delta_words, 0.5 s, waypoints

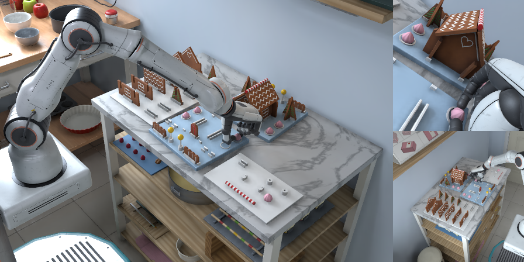R 153 1012 1281, 3 100 2, 77 -4 64, 8, tips 25 44 155, 25 86 157, 9 62 96, -14 59 85, -30 57 77. Base. Camera 1031, 1 61 79, 100 -1 0

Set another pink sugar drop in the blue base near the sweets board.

R right 0 tipaway 0 open 2t500498500i500502500m500500500r500500500l500500500
